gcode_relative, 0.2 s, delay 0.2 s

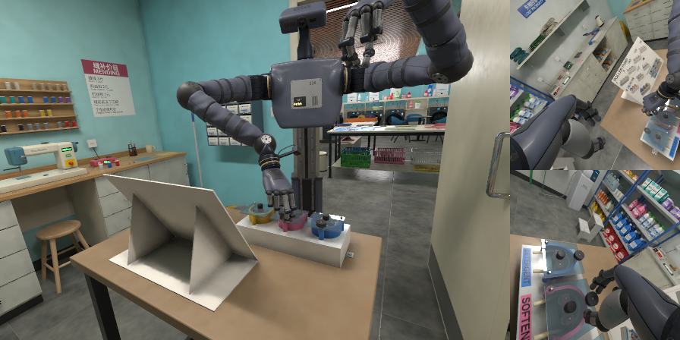R 500 -76 115, 1 0 -100, 90 44 1, 36, tips 15 21 124, 24 72 125, 6 72 125, -10 40 66, -21 39 59. L 571 101 502, 0 0 -100, -65 76 0, 25, tips 15 -27 124, 24 -67 125, 6 -66 125, -10 -40 66, -21 -39 59. Base. Camera 1137 -21 415, -95 -20 -25, -19 98 -7

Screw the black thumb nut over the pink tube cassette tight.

T1 G91 G1 X-0.4 Y0.2 Z-0.2 A0.0 B0.0 C0.0 S27.0
T1 M100 (thumb) 0.0 1.0 0.0
T1 M100 (middle) 0.0 -1.0 0.0
